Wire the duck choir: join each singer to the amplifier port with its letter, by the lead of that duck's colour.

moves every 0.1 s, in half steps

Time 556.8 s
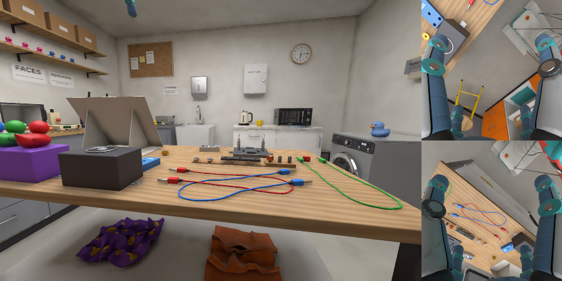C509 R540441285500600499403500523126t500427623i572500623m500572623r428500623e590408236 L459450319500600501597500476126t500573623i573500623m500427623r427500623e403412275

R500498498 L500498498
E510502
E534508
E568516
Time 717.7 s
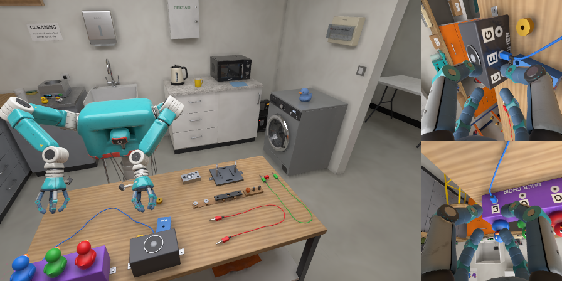C531 R347675400502579438571456445036t500475623i525500623m500524623r475500623e292599468 L433680407521560423431565532035t500524623i525500623m500476623r475500623e454610500

R506486543498462549500e513488507 L483478537502522500500
R506486543503462548500e511492507 L480482538504526501500
R504488542507460547500e514486510 L481482536504528501500
R506488543512458544500 L481484536504526501500
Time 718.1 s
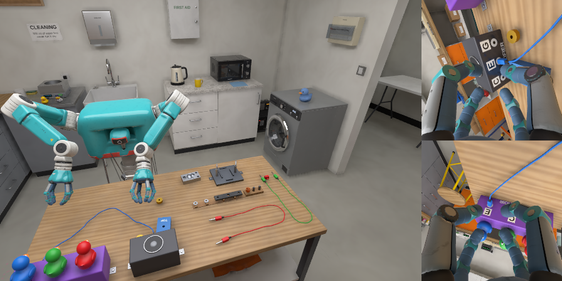C531 R348673408492579440595487470036t500475623i525500623m500524623r475500623e295596470 L429676414505562422438563546035t500524623i525500623m500476623r475500623e460604506

R506486543516456543500 L480484538504526501500
R504488542520456542500 L478484540504526501500
R502488542520458542500 L480484538504528501500
R504488542520456542500 L480484538504528501500
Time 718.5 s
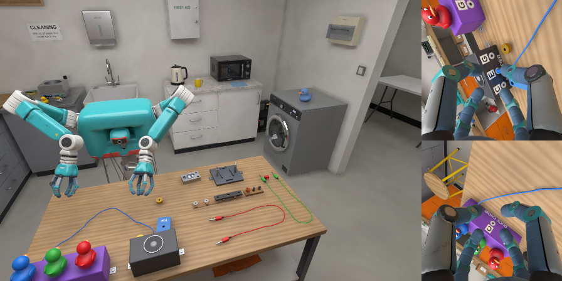C531 R349671417485584447598520503036t500475623i525500623m500524623r475500623e297594472 L424674423489564424448562559035t500524623i525500623m500476623r475500623e466600511

R505488545520456542500 L480484540504526501500
R504488542520458542500 L478484540504526501500
R504488542518456542500e524490510 L478486540504526501500e500472525
R506488543518456542500e526488513 L480484538504528501500
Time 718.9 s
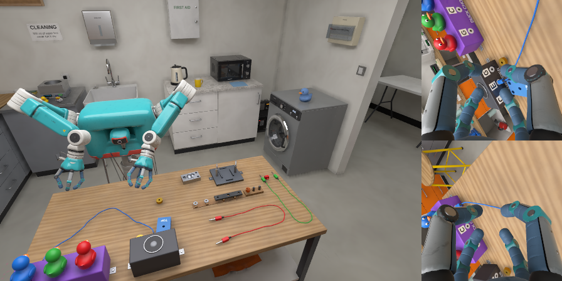C531 R350669427475585453581545538036t500475623i525500623m500524623r475500623e301592474 L419671431475566429461560570035t500524623i525500623m500476623r475500623e468595517

R503488544520456542500e526492511 L478482538504528501500
R504488542520458542500 L478484538504526501500
R506488543521458540500 L478486538504526499500
R506488543521456540500 L478486538504528499500
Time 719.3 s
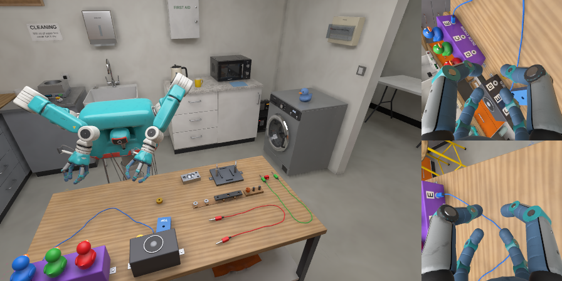C531 R351667436463582456548557567036t500475623i525500623m500524623r475500623e306590476 L414668439461568438476557578035t500524623i525500623m500476623r475500623e464588522

R504488542523456539500 L478484538504528501500
R503488544531458534500 L478484538504526501500
R504488542536458530500 L478484538504526501500
R502490540539458526500e504500499 L476484537504526501500e497488514
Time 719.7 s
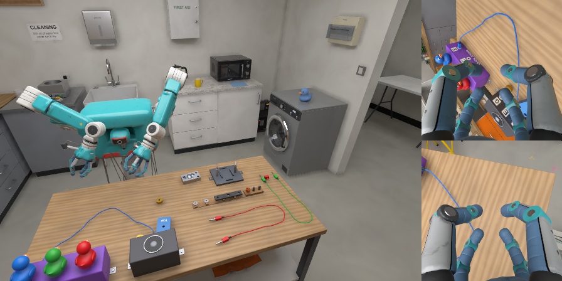C531 R351665445457582462509545589036t500475623i525500623m500524623r475500623e309590476 L409665448449569449491555583035t500524623i525500623m500476623r475500623e457581526

R502490542541458527500 L476484537504526501500e509496513
R506488543540460529500e517498506 L480486538504526501500e507496512
R506488543538460528500e521500505 L481486536502526500500e501494511
R504488542538458528500e518504500 L479484536502526500500e500494508
